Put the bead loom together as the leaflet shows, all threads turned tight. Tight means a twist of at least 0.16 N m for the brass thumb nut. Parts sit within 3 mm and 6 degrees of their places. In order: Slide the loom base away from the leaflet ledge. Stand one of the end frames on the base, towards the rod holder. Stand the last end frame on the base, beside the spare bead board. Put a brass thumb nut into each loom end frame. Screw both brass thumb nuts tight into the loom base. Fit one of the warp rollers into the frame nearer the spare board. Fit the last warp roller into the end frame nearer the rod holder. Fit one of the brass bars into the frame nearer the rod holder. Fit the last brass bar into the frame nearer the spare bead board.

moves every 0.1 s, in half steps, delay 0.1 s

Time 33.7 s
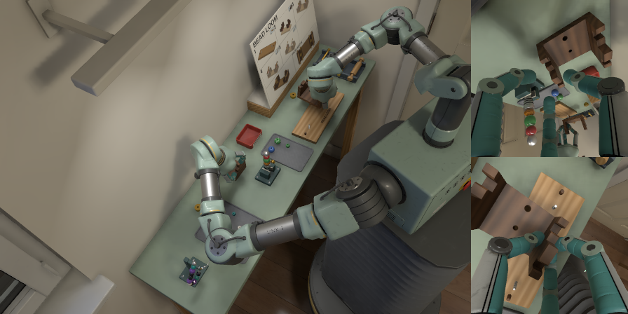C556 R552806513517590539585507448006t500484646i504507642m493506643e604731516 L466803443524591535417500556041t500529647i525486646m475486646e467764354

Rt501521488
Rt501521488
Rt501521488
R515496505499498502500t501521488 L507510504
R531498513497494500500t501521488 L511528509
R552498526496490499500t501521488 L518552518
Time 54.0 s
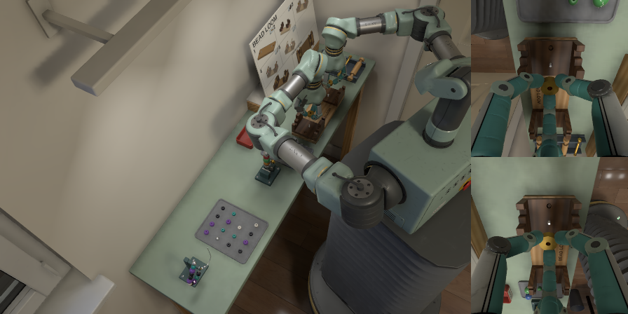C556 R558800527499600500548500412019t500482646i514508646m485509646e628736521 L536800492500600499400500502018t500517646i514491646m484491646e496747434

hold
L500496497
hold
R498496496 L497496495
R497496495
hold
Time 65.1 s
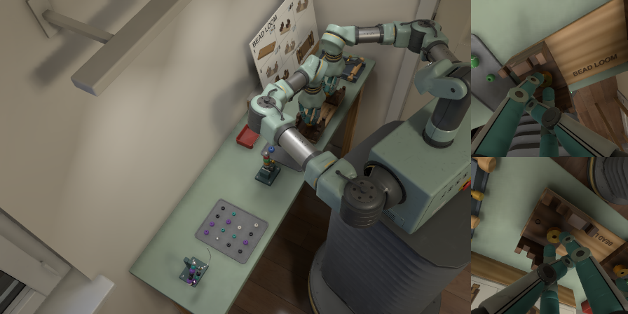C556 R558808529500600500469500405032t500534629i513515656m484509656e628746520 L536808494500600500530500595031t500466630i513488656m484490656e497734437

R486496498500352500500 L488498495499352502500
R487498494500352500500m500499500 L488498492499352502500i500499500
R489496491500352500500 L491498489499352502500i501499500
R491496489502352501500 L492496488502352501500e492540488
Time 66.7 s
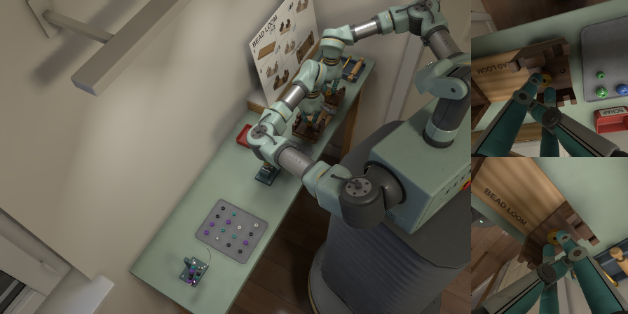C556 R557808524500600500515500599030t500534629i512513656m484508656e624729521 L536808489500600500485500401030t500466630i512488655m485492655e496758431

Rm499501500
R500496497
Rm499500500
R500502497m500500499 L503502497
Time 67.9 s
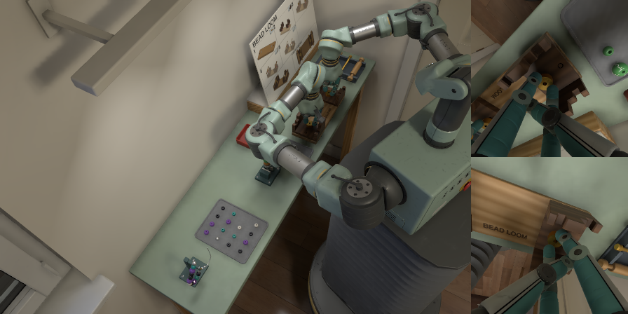C556 R555810525500600500581500558031t500534629i513511655m483509655e623734521 L534810490500600500419500441029t500466630i514487656m487497654e494751432

R501500511500650500500m502499500 L495504509500650500500i499501500m499492502
R505500510500650500500i500504500m501500500e503538497 L499504510501650498500i497501499m498491502
R508500509500650500500i499505500m503499500 L502504510500650500500m499492501
R510502506498650499500i499506500m502499500 L506504508498650499500i499501500m498492501e511476512
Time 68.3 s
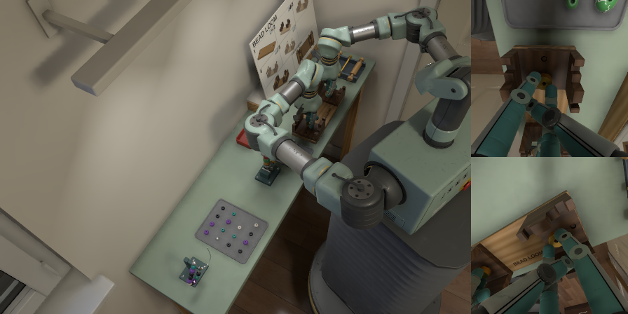C556 R555810527499600500597501477030t500534629i513510655m484508655e624739520 L533810492500600500403500522029t500466630i515486656m488496655e494744434

R513502506498650499500i498505500m501499500 L508504506500650500500i496502499m498491501e512478513
R513502503498650499500 L509504505498650499500i495503498m497491501
R516502500498650499500m499500500 L510504503500650500500i497501499m495490502
R514502496500650500500i499505501m500501500 L513504500500650500500i496502498m495490502
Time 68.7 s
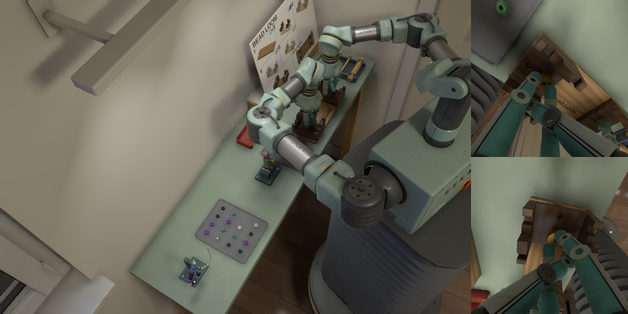C556 R556810529500600500547500411028t500534629i511510654m484508656e627744520 L534810494500600500453500588029t500466630i515487656m487494655e496739436

R514502493500650500500i500506501m501500500 L515504497501650498500i495502499
R512502492500650500500i502507501 L514506493498650499500m495491502
R510504488498650499500 L513506490498650499500i494502498
R509498489498624499500i503506501m500501500 L511500491500624500500i495502498
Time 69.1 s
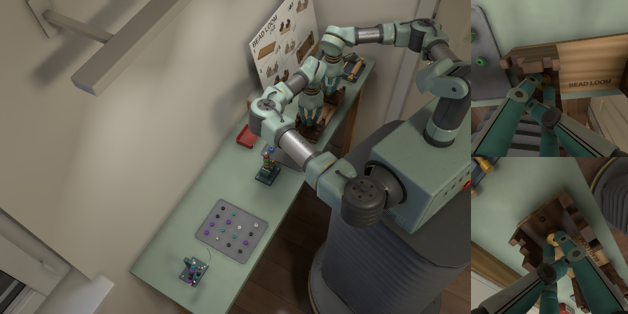C556 R559810529499600500464500407029t500534629i510511655m484508656e629749519 L536810494500600500536500593030t500466630i514488656m485491656e498733438

R505488491498580499500i504506501m499501500 L508490491500580500500m494492501
R500482494500510500500 L500486494500510500500
R496482499500440500500i504503501m502499499 L494486498500440500500i498500500m494495501
R493488502500388500500i500497500m501499499 L490488499500388500500i500499501m501504499
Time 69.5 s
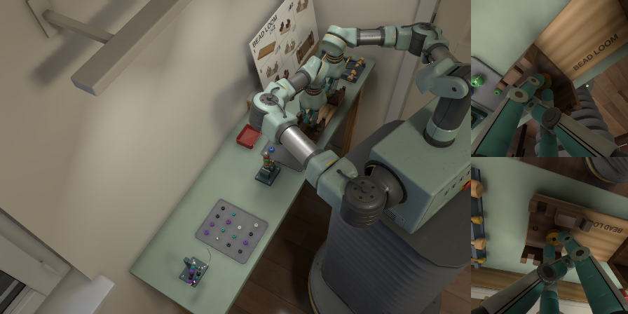C556 R559808528500600500431500428033t500534629i513517656m484509656e629750519 L537809494499600499569501573033t500466630i510489654m481484657e498731438

R492494503500362500500i499496500 L490494499500362500500i503499501m504508499e494532495
R489496501500354500500 L488496498500354500500i503499501
R487496500502352501500i499497500m499500501 L487498497500352500500
R487494497502350501500 L485496493502352501500m502502499
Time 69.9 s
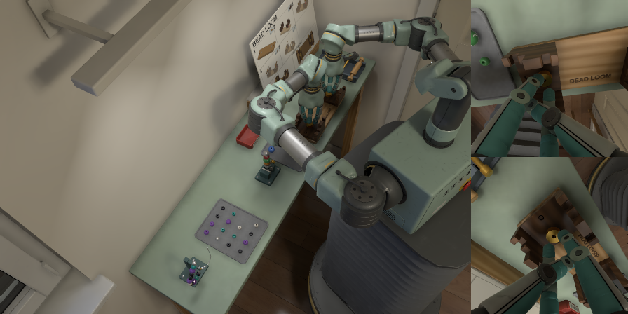C556 R558808529500600499500499400031t500534629i513514656m485508655e627744520 L536808494500600499499501600031t500466630i512488655m483491656e496736437

R487496494502350501500 L488496490500352503500
R489498491500352500500i500500499 L493498486499352502500
R492498488500352500500i501501500 L493498486500352500500
R493496486500352500500i500501500 L496500486500352500500e496544489
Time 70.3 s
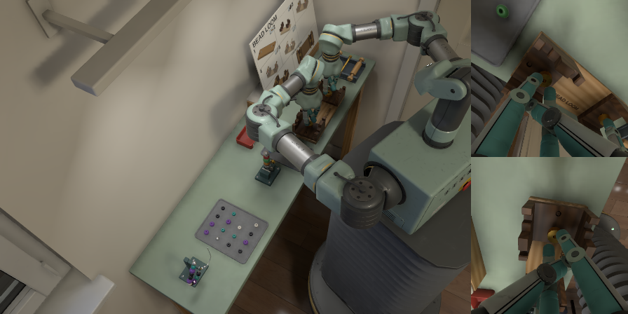C556 R555808528500600500576500435030t500534629i512512655m484508656e625739521 L534808493500600500424500565030t500466630i513488655m485492655e495740435

R495496485502352501500 L497498485499352502500e498546487
R496496483502352501500 L501498483499352502500
R500498484502352501500 L503498484499352502500
R505498485500352500500i500499500 L507498485502352501500
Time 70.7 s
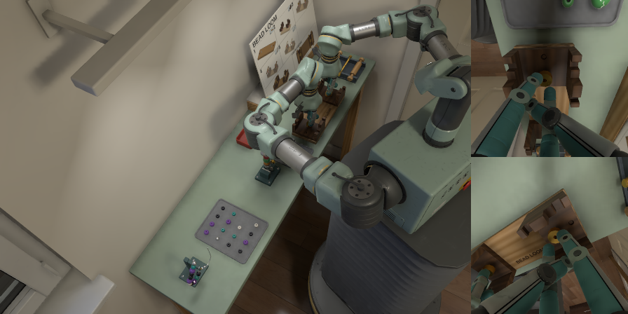C556 R555808526500600500599500515031t500534629i513513656m484508656e624734521 L533808491500600499401500485030t500466630i513488655m485492655e494748432

R506496487500352500500 L508498488502350501500
R508496488500352500500e500484500 L511498491502352501500
R509496489500352500500 L512498492500352500500
R509498492500378500500 L511498493500378500500
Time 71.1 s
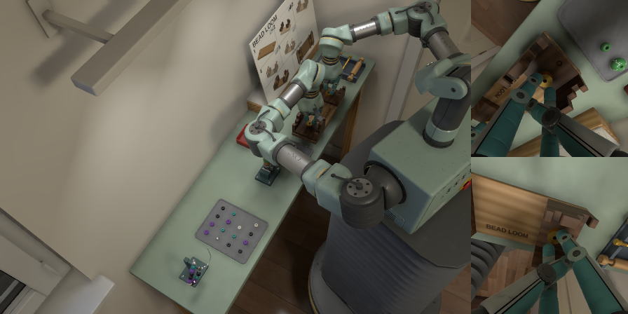C556 R555808525499600500554500584030t500534629i513512656m484508656e624730521 L535808489500600500447500415030t500466630i513488655m485492655e495755431

R507498495500422500500 L507498495500422500500
hold
hold
hold
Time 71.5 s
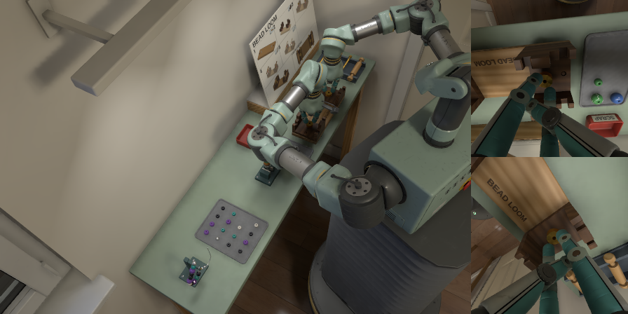C556 R557808524500600500512501599030t500534629i513512656m484508656e625729521 L536808489500600500489500401030t500466630i513488655m485492655e496758431

hold
hold
R500508494 L500506497
R500516494501508498500 L498514496500508500500
R495518496501548498500 L494516498500548500500
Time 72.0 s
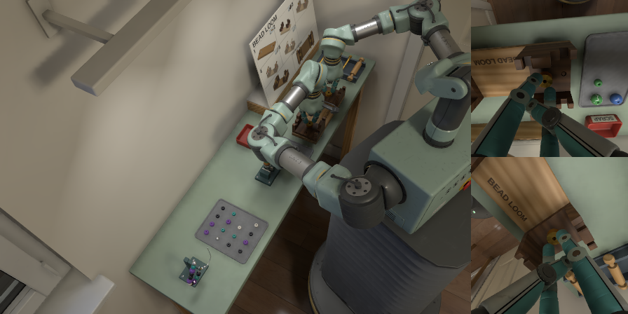C556 R557809524500600500512501599030t500534629i513512656m484508656e624730521 L536809489500600500488500401030t500466630i513488655m485492655e497758431

R493508499500594500500 L490508499500594500500
R492502503500630500500i499500499m501500499 L489504501500630500500m501500500
R492504506500644500500 L487504502498644499500m500498501
R492502509500648500500i499502499m500499499 L489504507498648499500
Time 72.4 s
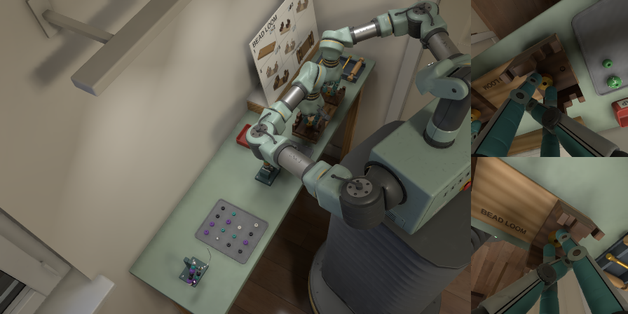C556 R555810524500600500567500574030t500534629i513510655m484508655e623733521 L534810489499600500433500426029t500466630i513486656m486495655e495753431

R497502510500650500500 L491504508498648499500m500496501
R499502510500650500500i498503500m502499500 L495504509500650500500i499502500
R504502511500652500500i497503500m501500500 L498504509500650500500i499503499e505468512
R507502511500650500500i496503500m502499500 L501504508500650500500m499495501e507472511
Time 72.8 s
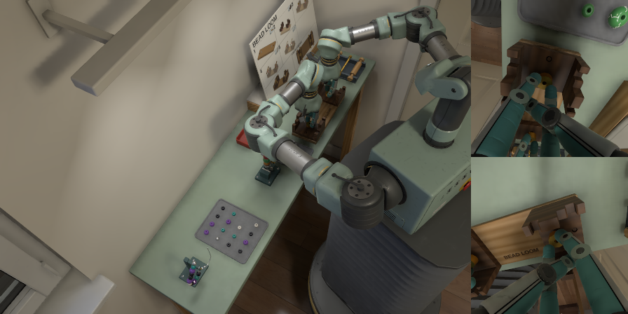C556 R554810527500600500600500498029t500534629i513510655m484509656e624737520 L533810491500600500400500501029t500466630i514486656m487495655e494746433

R508502509500650500500i498505500 L502504510500650500500i500503499
R510502506498650499500i499506500 L503504508500650500500i498503499m499494501
R513502503498650499500i499507501 L506504508500650500500i498504499
R514502502498652499500e510540495 L509504505500650500500m498494501
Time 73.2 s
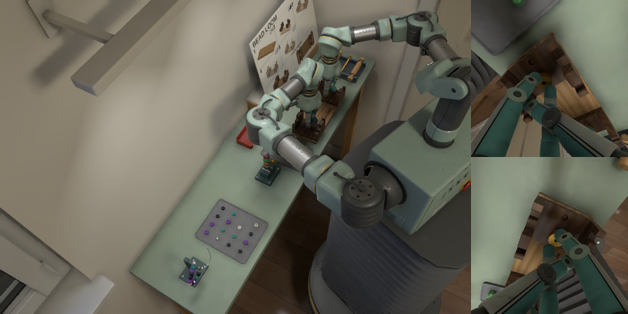C556 R556810529500600500564500424029t500534629i512510655m484507656e625741520 L534810493500600500436500577029t500466630i514486655m487494655e496740435

R515502497500650500500i499507501m502500500 L512504502500650500500i497504499m497494501
R515504495500650500500i500507500 L511504499501650498500i498503500
R514504493500650500500i502507501 L511504496501650498500m496494501
R513504490498650499500m503499499 L511504493501650498500i496504499m496495501
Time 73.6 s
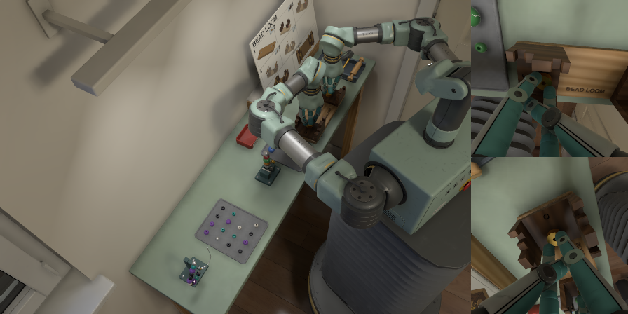C556 R558810529500600500484500401029t500534629i509512655m484508656e628747519 L536810494500600500516500599030t500466630i514487656m486492655e497735437

R512502489498642499500m504499498 L512502492500642500500m495495501
R509492492498604499500 L509494492500602500500i496503499
R505484494500550500500i504504501m501500499 L505484494500548500500
R498482499500472500500i505504500 L497484497500472500500
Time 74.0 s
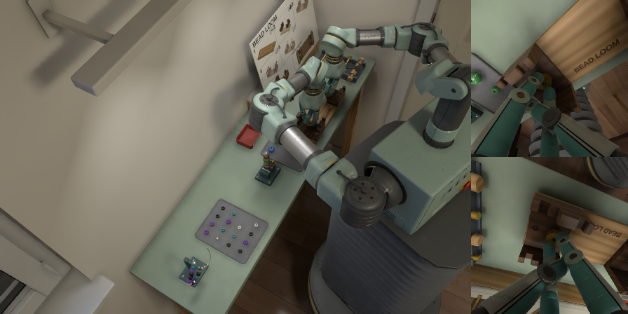C556 R559809528500600500428500431029t500534629i511516656m487508654e629751519 L537809494499600500571501570031t500466630i512490655m483489656e498731438

R494486500502410501500i506501501m498500501 L493486499500410500500i499500500m500501500
R490492502500370500500i504498500 L490492499500370500500i502498500m502503499e495528496
R489496501500356500500i504498500 L487496500500356500500m503504499e494534495
R486496501500354500500 L487498497500354500500e494536495
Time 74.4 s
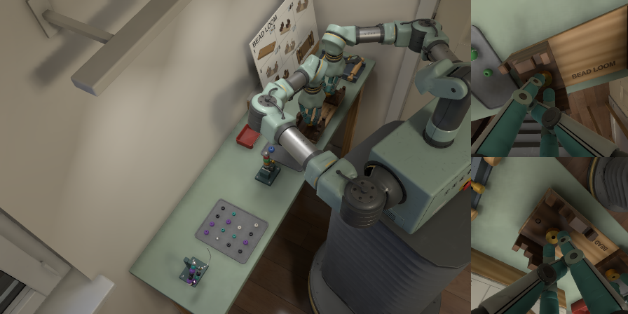C556 R558808528500600500480500402029t500534629i512513656m485508655e628746520 L536808494500600500520500598030t500466630i511489655m484490655e497733437

R487498500502352501500i502500500 L487498494499352502500i502498501e492534491
R488496495502352501500 L489496491499352502500
R489494491502352501500 L491496489499352502500
R489496488500352500500i504502501 L492498488502352501500
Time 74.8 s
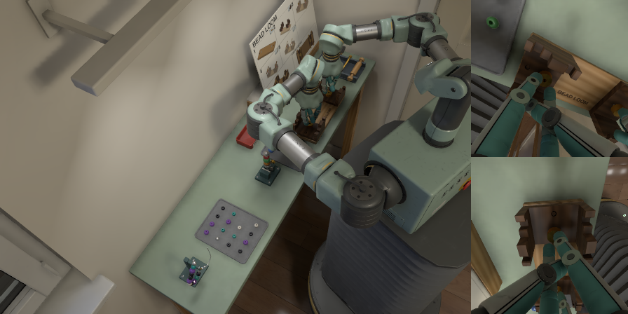C556 R556808529500600500560500420027t500534629i509510655m485508655e626740520 L534808493500600499439500579031t500466630i513487656m485492655e495738435

R490496487500352500500 L493500486502352501500
R493496486500352500500 L496498486502352501500
R497498485502352501500i504503501 L500498484499352502500
R500498484502352501500i504503501 L503496484499352502500
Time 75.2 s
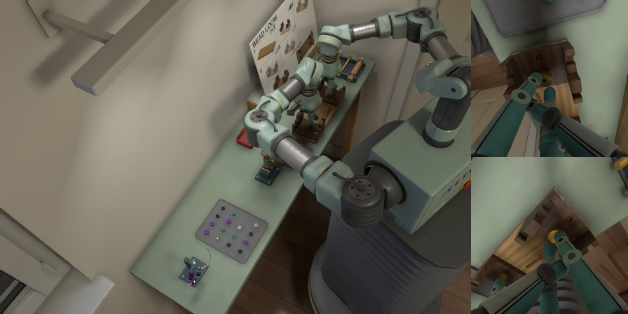C556 R555808527500600500600500493028t500534629i510511655m485508655e624736521 L533808492500600500400500506030t500466630i513487656m485492655e494744433

R503498484500352500500e497484500 L506498484500352500500
R506496487500352500500i502501500 L506498487500352500500
R506496487500352500500i503501500 L508498488500352500500
R508496488500352500500 L509496489499352502500
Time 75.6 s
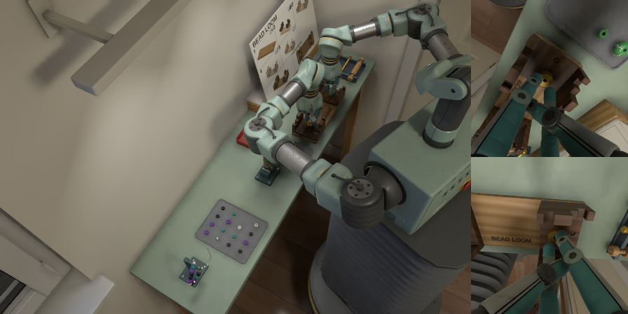C556 R555808525500600500570500571028t500534629i510511655m485508655e624732521 L534808490500600500430500429030t500466630i513487656m485492655e494751432

R511496491500360500500i504502501 L511496493499360502500
R509498492500398500500i503502501 L510498495500398500500
Ri504502501
hold
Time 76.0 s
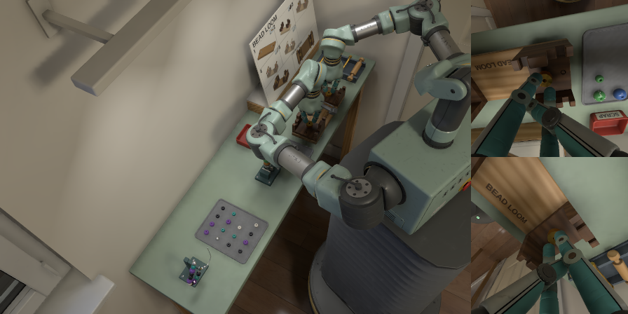C556 R557808524500600500513500599029t500534629i512511656m485508655e625729521 L536808489500600500487500401030t500466630i513487656m485492655e496756431

Ri503502501
L498498496500500500500
hold
R500496497
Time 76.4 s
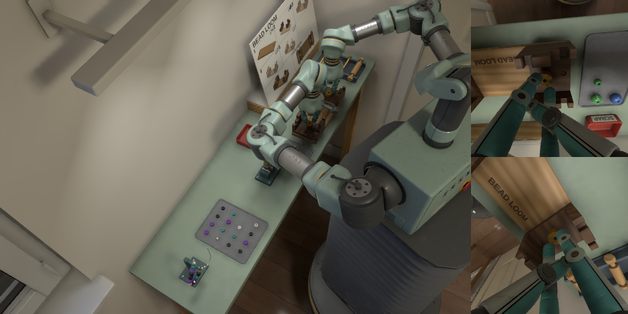C556 R557808524500600500512500599031t500534629i514513656m485508655e625729521 L536808489500600500489500401030t500466630i513487656m485492655e496756431

hold
L501498496
hold
hold
L500498497
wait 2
R501508496 L500508497e508514499
R501516496500506500500 L498516499500508500500
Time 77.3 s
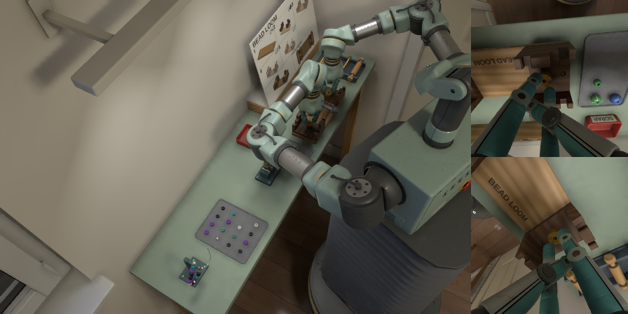C556 R557808524500600500512500599031t500534629i515513656m485508655e625729521 L536808489500600500488500401030t500466630i513487656m485492655e496757431

R497516497500548500500 L496516499500546500500
R492508501500594500500 L492508501502594501500
R489502504500632500500 L489504501500630500500i501499500m501500500
R490502505500646500500i499501500 L487504502500644500500
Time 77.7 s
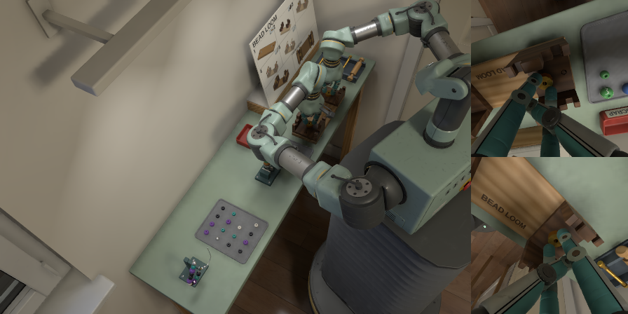C556 R556810524499600500551500586031t500534629i515512656m485508656e624732521 L535810489499600500450500413030t500466630i513486656m485494655e495755431

R492502509500652500500 L489504507498648499500i501501500m501498500
R497502510498652499500i498503499 L492504506500650500500i500502500m500496501
R499502510498652499500 L495504509500650500500
R502502510498652499500i497503499e498540496 L496504507500650500500i499503499m499495501
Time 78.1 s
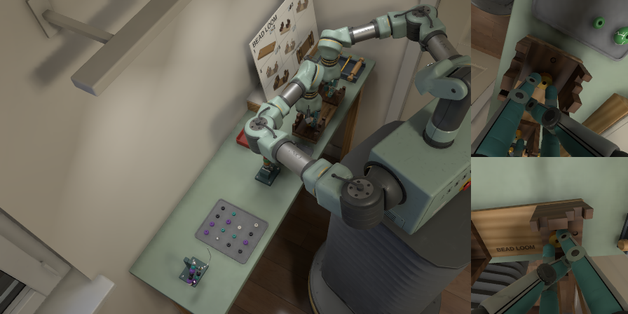C556 R554810526499600500598501518031t500534629i515511656m484508656e624736521 L533810491499600500402499480030t500466630i514486656m486495655e494747433

R505502510500652500500i496503499e503536497 L499504510500650500500i499503499m498495501
R508502509500654500500i494504499e503536497 L502504510500650500500i499504499m498495501
R510502506498654499500e505532497 L503504508500650500500m498495501
R512502505498654499500i494505499e507536495 L506504505500650500500m497495501
